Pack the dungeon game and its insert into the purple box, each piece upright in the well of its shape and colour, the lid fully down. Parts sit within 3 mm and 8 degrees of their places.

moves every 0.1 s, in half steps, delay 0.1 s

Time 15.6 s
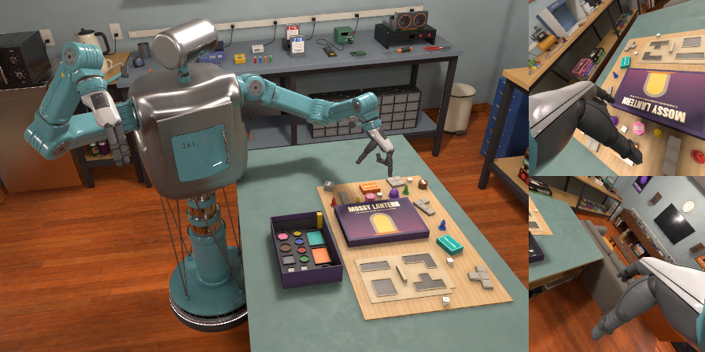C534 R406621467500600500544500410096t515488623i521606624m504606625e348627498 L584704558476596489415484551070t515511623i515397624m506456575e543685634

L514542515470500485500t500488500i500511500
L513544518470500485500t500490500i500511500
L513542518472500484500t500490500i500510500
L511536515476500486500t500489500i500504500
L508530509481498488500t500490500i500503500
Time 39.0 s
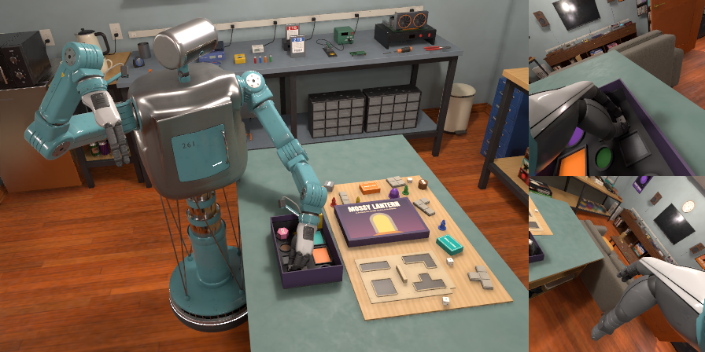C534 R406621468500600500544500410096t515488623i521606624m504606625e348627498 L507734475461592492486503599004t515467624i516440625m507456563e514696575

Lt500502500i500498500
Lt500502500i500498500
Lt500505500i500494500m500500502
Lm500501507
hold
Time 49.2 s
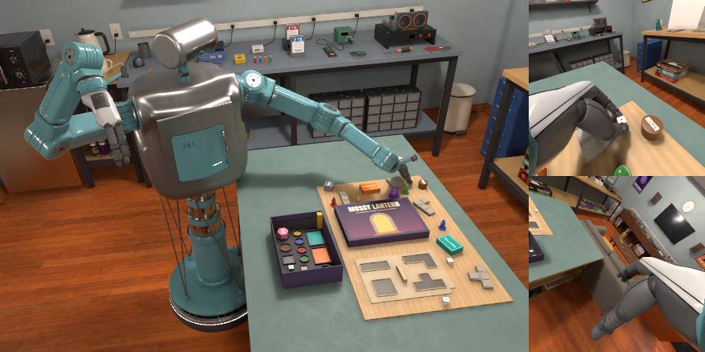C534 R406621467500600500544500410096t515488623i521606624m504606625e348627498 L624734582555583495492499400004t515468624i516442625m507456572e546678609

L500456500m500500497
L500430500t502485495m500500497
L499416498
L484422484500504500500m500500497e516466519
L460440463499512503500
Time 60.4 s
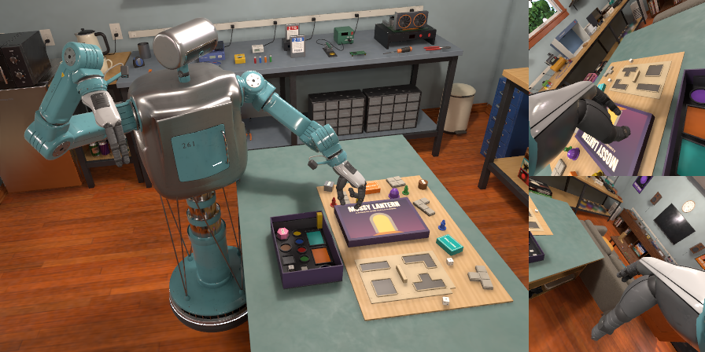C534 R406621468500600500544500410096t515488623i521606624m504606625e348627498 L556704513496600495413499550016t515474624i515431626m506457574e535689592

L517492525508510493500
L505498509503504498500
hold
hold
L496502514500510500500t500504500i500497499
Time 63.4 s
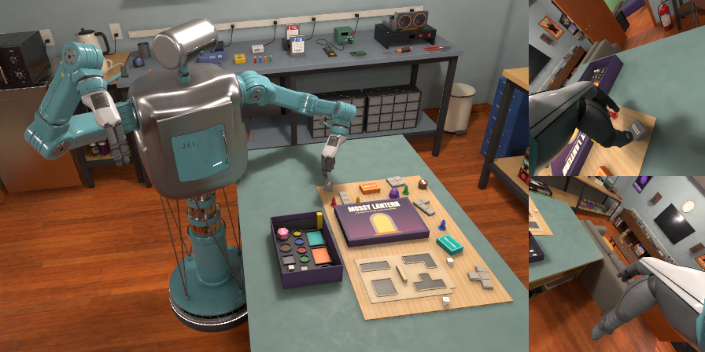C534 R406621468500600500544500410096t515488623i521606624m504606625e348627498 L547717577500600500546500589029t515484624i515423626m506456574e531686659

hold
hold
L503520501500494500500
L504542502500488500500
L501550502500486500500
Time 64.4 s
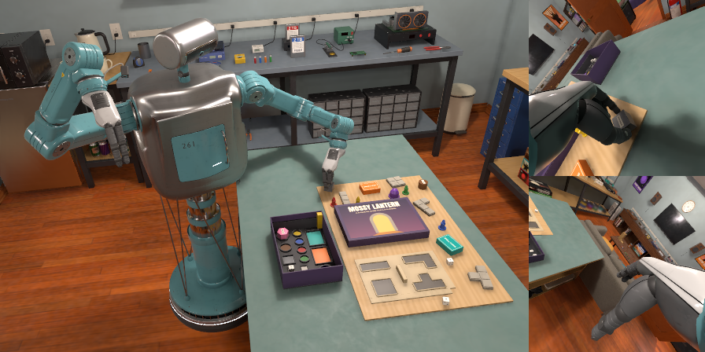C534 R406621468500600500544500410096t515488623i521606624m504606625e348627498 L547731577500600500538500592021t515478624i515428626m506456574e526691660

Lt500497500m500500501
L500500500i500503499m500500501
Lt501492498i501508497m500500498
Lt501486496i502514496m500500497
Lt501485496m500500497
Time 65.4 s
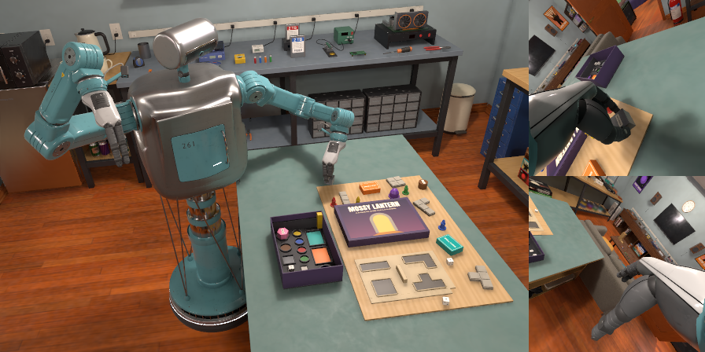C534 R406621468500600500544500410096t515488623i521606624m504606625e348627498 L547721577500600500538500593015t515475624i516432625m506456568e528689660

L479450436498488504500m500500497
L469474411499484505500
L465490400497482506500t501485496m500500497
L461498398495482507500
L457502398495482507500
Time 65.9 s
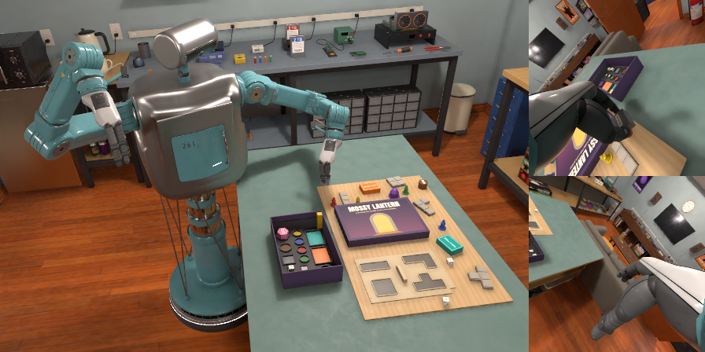C534 R406621467500600500544500410096t515488623i521606624m504606625e348627498 L540712558496600499527502596015t515475624i515433625m506456564e539681651

L454502397494482506500m500499499e509534412
L450500397494484506500e494554402
L446500399494486506500e484554398
L444500400495486503500e477548397
L444500400495484503500
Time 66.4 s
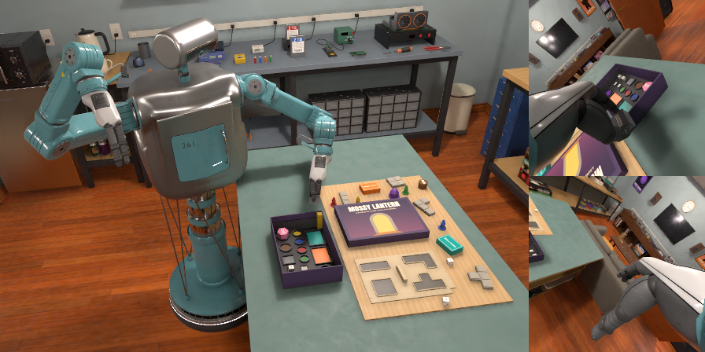C534 R406621468500600500544500410096t515488623i521606624m504606625e348627498 L528712531492600495512506599016t515475624i515433625m506455563e541689628

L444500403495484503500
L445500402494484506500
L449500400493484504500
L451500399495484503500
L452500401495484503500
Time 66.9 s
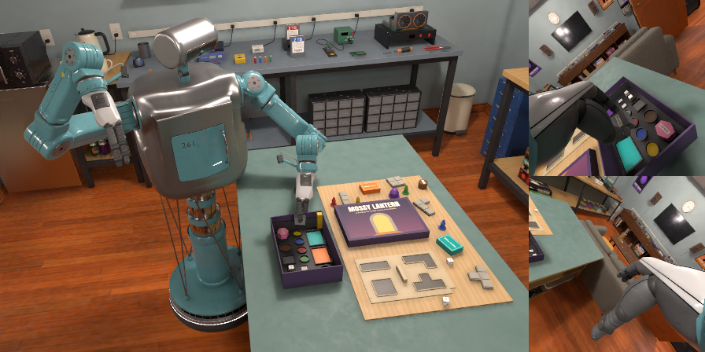C534 R406621468500600500544500410096t515488623i521606624m504606625e348627498 L514712505489599490498510599016t515475624i515433625m506455563e533697602

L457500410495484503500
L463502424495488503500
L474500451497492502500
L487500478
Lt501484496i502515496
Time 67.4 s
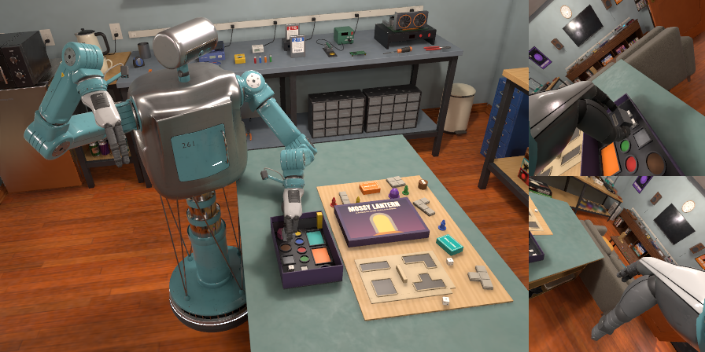C534 R406621467500600500544500410096t515488623i521606624m504606625e348627498 L505712487488598486487512598015t515474624i515433625m506455563e522697583

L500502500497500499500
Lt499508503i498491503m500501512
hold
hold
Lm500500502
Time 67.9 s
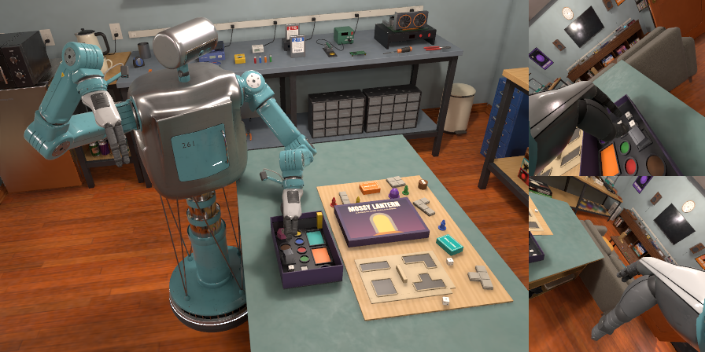C534 R406621467500600500544500410096t515488623i521606624m504606625e348627498 L505712486488598485487514598009t515470624i515435625m506457573e521697583

Lt500501500m500500501
L500502500497500506500t500505500i500495500
L503506501495500515500t500511500i500489500
L504512502493502523500t500511500i500489500
L505514501489502529500
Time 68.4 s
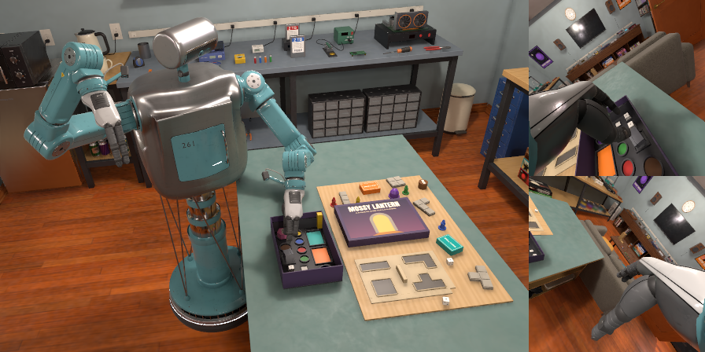C534 R406621467500600500544500410096t515488623i521606624m504606625e348627498 L505713486481597482486515598022t515479625i515427625m506457575e521698584

L505516501489500532500
L505516501489500532500
L504516502488502530500
L504518502488502530500
L505518501489500532500
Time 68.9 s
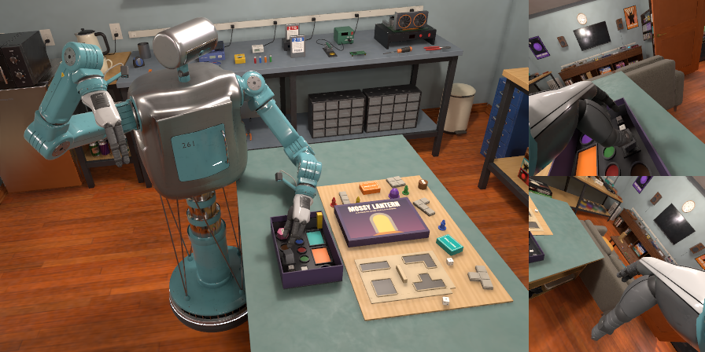C534 R406621467500600500544500410096t515488623i521606624m504606625e348627498 L505716486455585473482521596029t515484625i515422625m506457575e521703591

L504516500489500532500
L503514498490500527500
L503510501491500521500
L503506501494500513500
hold
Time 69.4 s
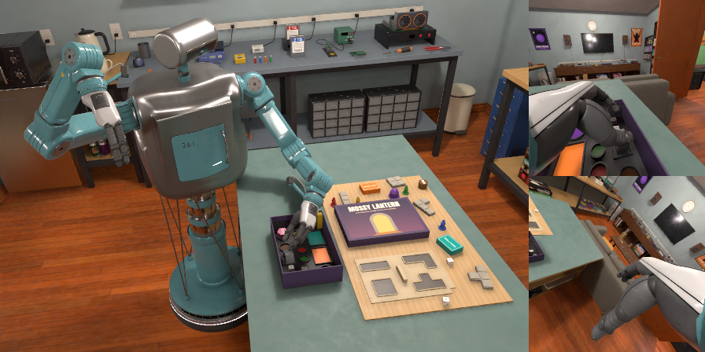C534 R406621467500600500544500410096t515488623i521606624m504606625e348627498 L505719486436569466477525594029t515484625i515422625m506457575e518707594

hold
L500516500
L500534500
L500542500501500502500
L499540498
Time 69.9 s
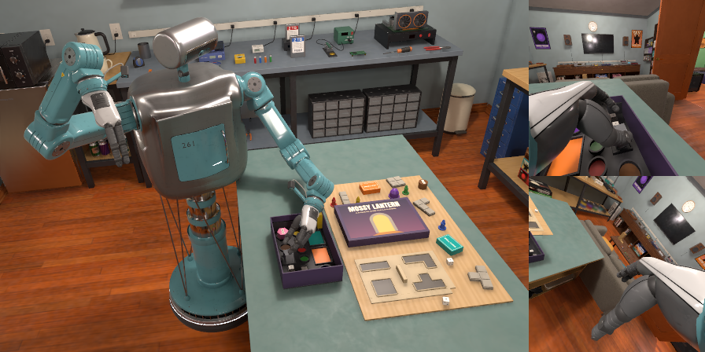C534 R406621468500600500544500410096t515488623i521606624m504606625e348627498 L505724486436569466477525594029t515484625i515422625m506457575e516708595

L500540500
L500536500
L500522500
hold
hold
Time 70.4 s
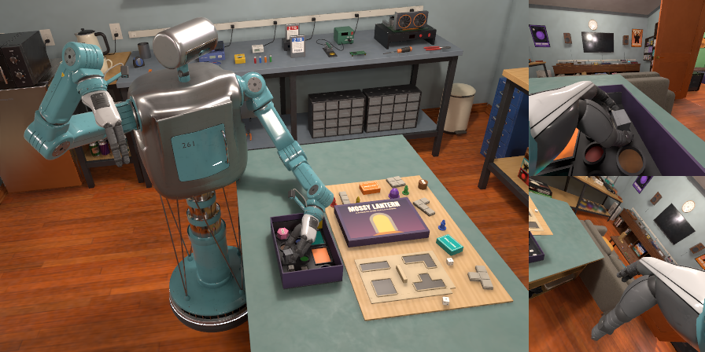C534 R406621467500600500544500410096t515488623i521606624m504606625e348627498 L505732486435568466477525594029t515484625i515422625m506457575e514709594

Lt500496500i500503500
Lt500490500i500509500
Lt500498500i500506500
Lt501494499i501505499m500500499
Lt500498500i500502500
Lt500496500i500504500
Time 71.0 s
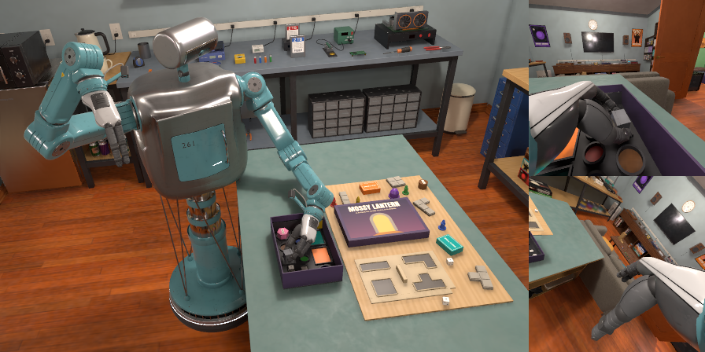C534 R406621468500600500544500410096t515488623i521606624m504606625e348627498 L505732486435568466477525594020t515478624i515429625m506457574e514709594

Lt500497500
Li500502500
Lt501492498i501508498m500500499
Lt501485496i502514496m500500497
Lt501484495i502516495m500500497
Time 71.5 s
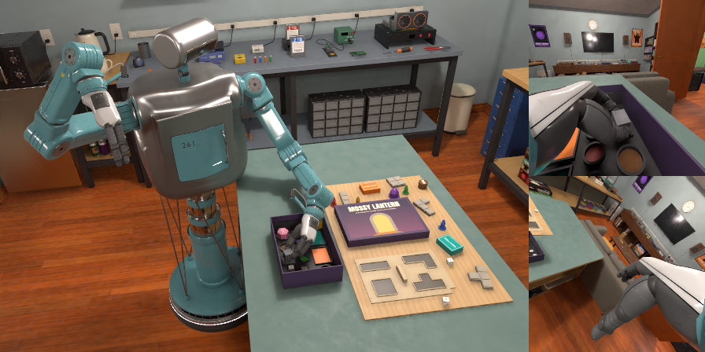C534 R406621468500600500544500410096t515488623i521606624m504606625e348627498 L505732486435568466477525594016t515475624i515431625m506457573e514709594

Lt501483496i502516496m500500497
Lm500500497
Lm500500497
Lm500500497
hold
Lt502485495m500500497
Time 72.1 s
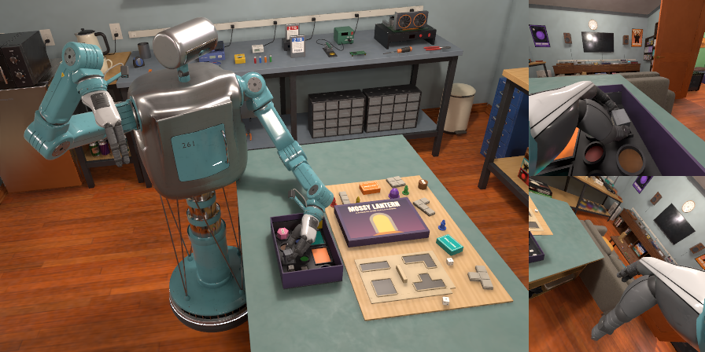C534 R406621468500600500544500410096t515488623i521606624m504606625e348627498 L505732486435568466477525594014t515473624i516432625m507457567e514709594

hold
L500486500
L500460500t501485496m500499498
L500440500
L500432500
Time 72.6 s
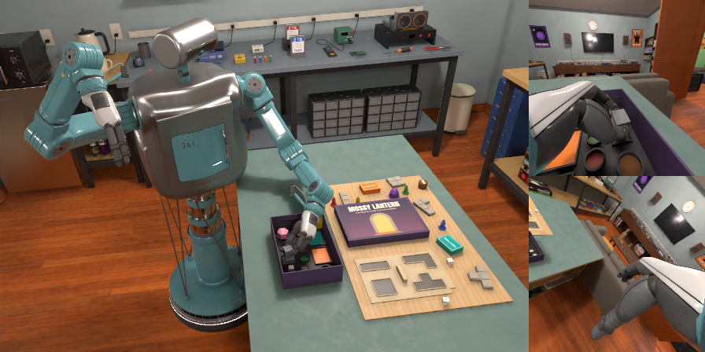C534 R406621467500600500544500410096t515488623i521606624m504606625e348627498 L505726486435568466477525594014t515473624i516432625m507456564e515709595

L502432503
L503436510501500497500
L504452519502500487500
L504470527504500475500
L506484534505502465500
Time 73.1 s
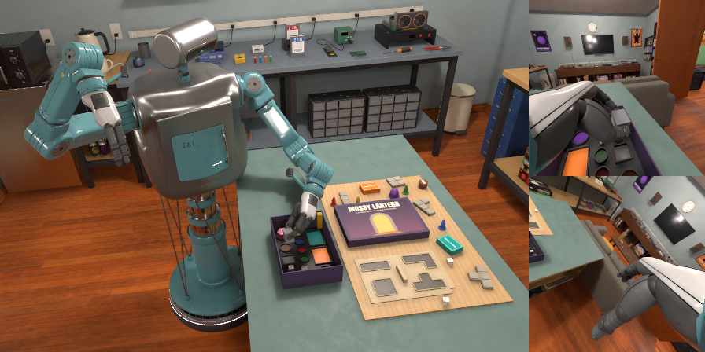C534 R406621467500600500544500410096t515488623i521606624m504606625e348627498 L506712489440573466478525594015t515473624i516432625m507456563e520705595

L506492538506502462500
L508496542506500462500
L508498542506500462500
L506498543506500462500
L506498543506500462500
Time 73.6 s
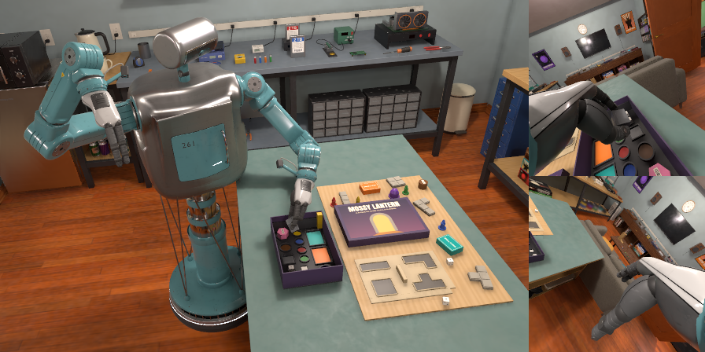C534 R406621468500600500544500410096t515488623i521606624m504606625e348627498 L509710499468590471487527596015t515473624i516432625m507456563e526703602

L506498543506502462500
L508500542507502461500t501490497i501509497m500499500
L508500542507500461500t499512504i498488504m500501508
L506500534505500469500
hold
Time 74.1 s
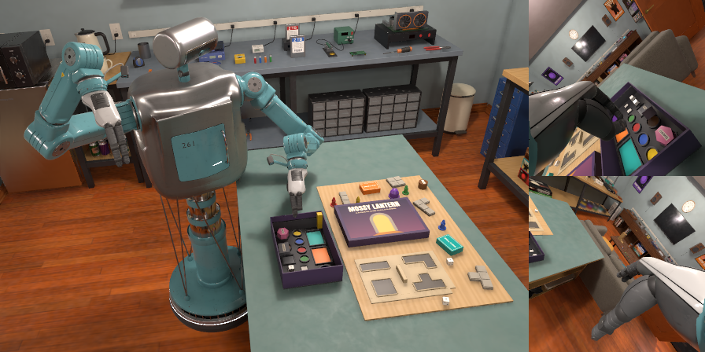C534 R406621467500600500544500410096t515488623i521606624m504606625e348627498 L512710511501597476496524597002t516465623i516440624m507457567e531701608

hold
Lm500500502
L497500495503500501500t500502500i500498500m500500502
L492502482513498502500t500508500i500493500m500500502
L484504465524498502500t500510500i500490500m500500502
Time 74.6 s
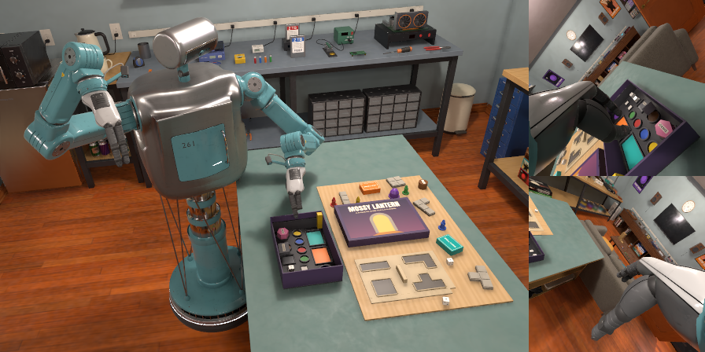C534 R406621468500600500544500410096t515488623i521606624m504606625e348627498 L512711511505597478497522597013t515473625i515433626m507457572e531700608

L478504450532498502500
L473504446537496504500
L473504446539496503500
L473506446539498503500
L477510449537498504500
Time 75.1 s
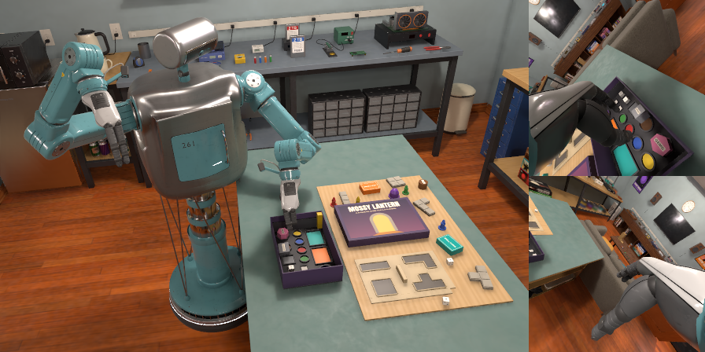C534 R406621468500600500544500410096t515488623i521606624m504606625e348627498 L506712500502600509494491599027t515482625i515424626m507457574e525694584

L479516457532496502500
L486530471521498500500
L490536483509498499500
L496524493503500501500
L501508497
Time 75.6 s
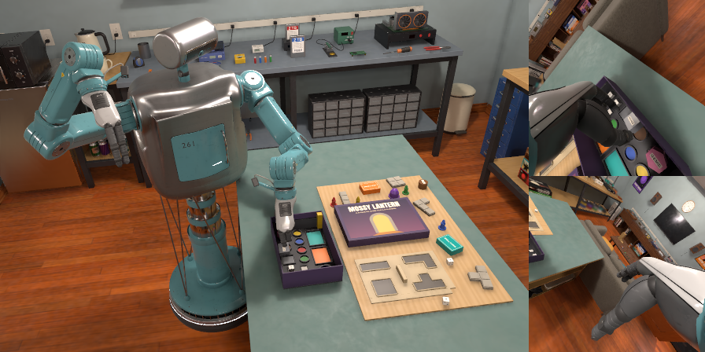C534 R406621468500600500544500410096t515488623i521606624m504606625e348627498 L502718492500595530492470595027t515482625i515424626m507457574e516686568

hold
hold
L500516504501496502500
L501532506505496504500
L501544506
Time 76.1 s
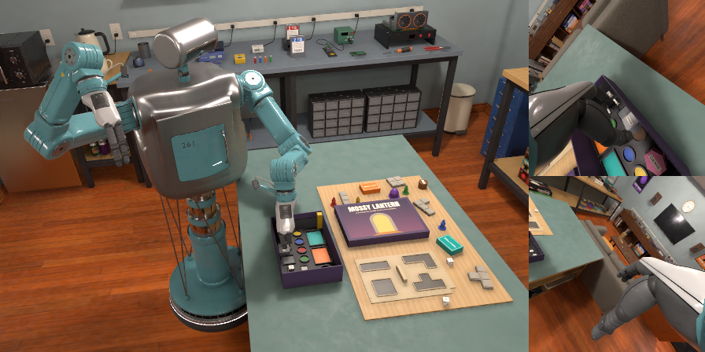C534 R406621468500600500544500410096t515488623i521606624m504606625e348627498 L502721492498595531492469595027t515482625i515424626m507457574e516687568

L501546502501498502500
L500548500
L500542500
L498526501
hold
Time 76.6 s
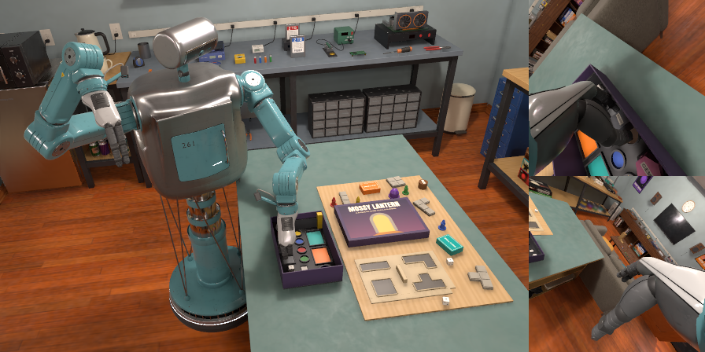C534 R406621467500600500544500410096t515488623i521606624m504606625e348627498 L502732493497595532491468594027t515482625i515424626m507457574e514691570

L500500500
Lt500495500i500504500
Lt500493500i500509500
Li500506500
Lt500495500i500506500
Lt500499499i500502499
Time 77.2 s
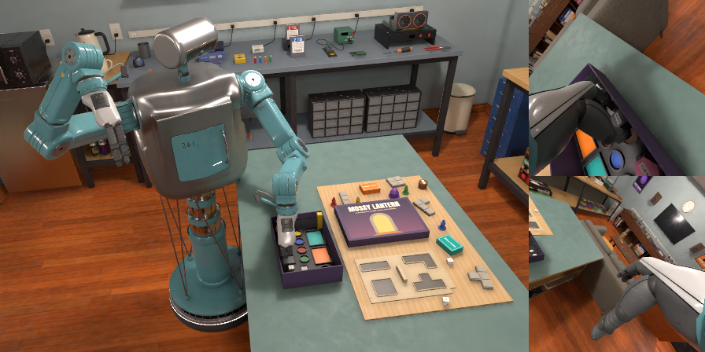C534 R406621468500600500544500410096t515488623i521606624m504606625e348627498 L502732493497595532491468594018t515477625i515430626m507457574e514692571

Lt500494498i500507498m500499499
Lt501488497i501512497m500500497
Lt501484496i502515496m500500497
Lm500500497
Lm500500497
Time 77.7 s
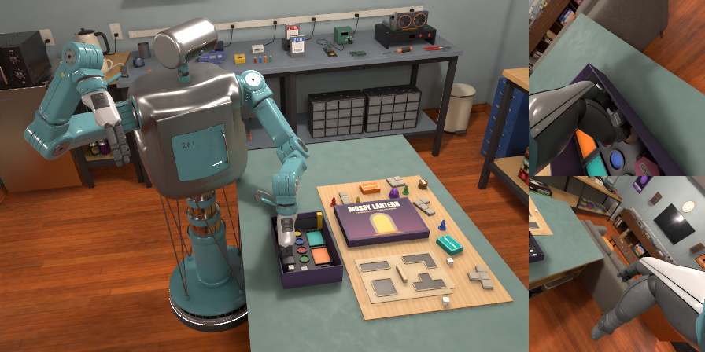C534 R406621468500600500544500410096t515488623i521606624m504606625e348627498 L502732493497595532491468594015t515475624i515433625m507457571e514692571

Lm500500497
Lm500500497
hold
Lm500500497
L501494497
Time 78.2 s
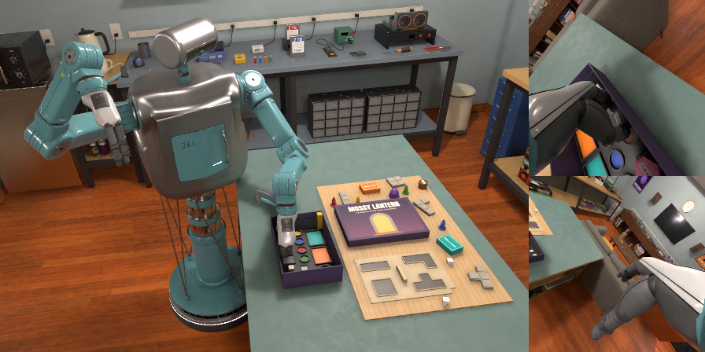C534 R406621468500600500544500410096t515488623i521606624m504606625e348627498 L502732493497595532491468594015t515475624i515433625m507456567e514692571

L502484496497500499500m500500497
L503490494494498497500
L506512490488496495500
L506530487484494493500m500498499
L509536483484492493500
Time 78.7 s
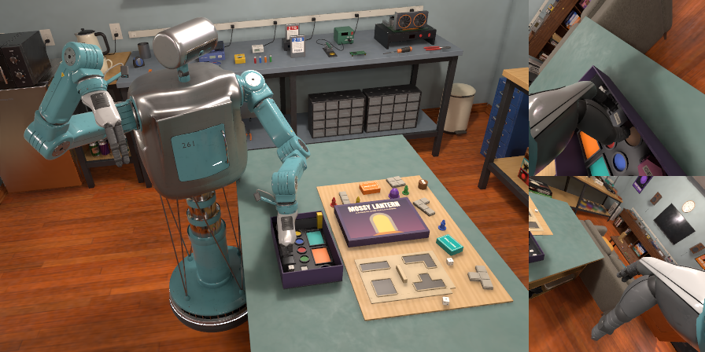C534 R406621468500600500544500410096t515488623i521606624m504606625e348627498 L502731492498596528490471595015t515475624i515433625m507456563e514692571

L509544483484492493500
L510546485484494493500
L509546492490496494500
L506544499
hold
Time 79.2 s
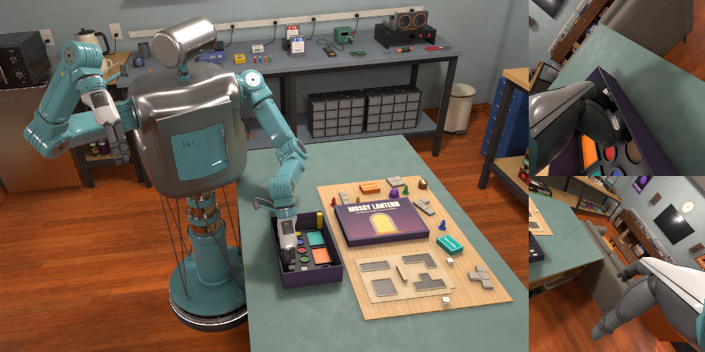C534 R405621469500600500544500410096t515488623i521606624m504606625e348627498 L504735487503599513483488598021t513484624i517442622m507455563e513695574

hold
hold
L506526503
L506510503
L506492503
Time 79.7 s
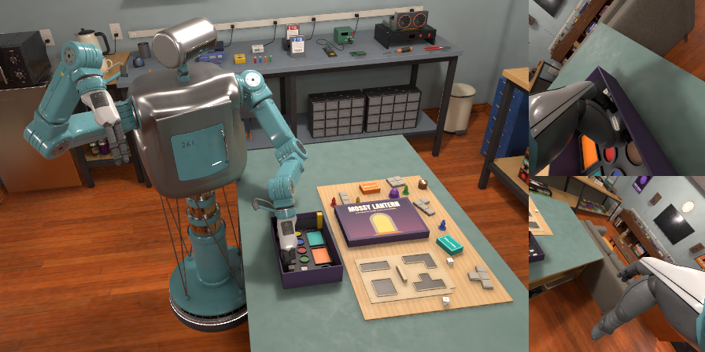C534 R405621468500600500544500410096t515488623i521606624m504606625e348627498 L504735486503599514482487598021t513484624i517443622m507455563e513695573

L505476501
L502466499497500499500t501482497i501511497
L498464501t501486497
L498478501
hold
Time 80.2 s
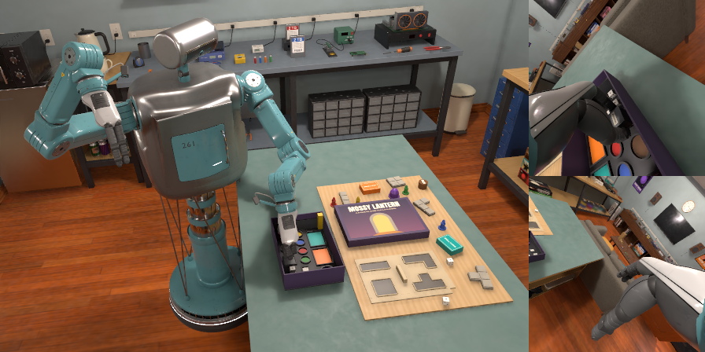C534 R406621468500600500544500410096t515488623i521606624m504606625e348627498 L505729487503599513482488598017t514477624i515435625m507455563e515694573

Li503515495
hold
hold
L502504499497490499500
L502506496495482499500
